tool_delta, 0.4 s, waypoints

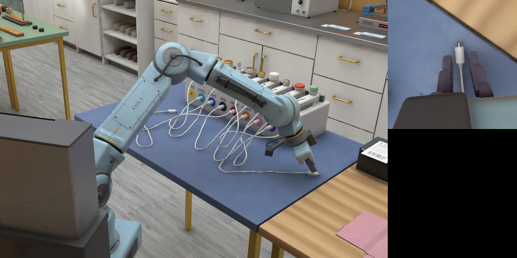R 353 670 1160, 53 85 -2, -5 0 -100, 21. Camera 706, 1 44 90, 100 -2 0

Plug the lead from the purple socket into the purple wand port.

R490500518500500500500
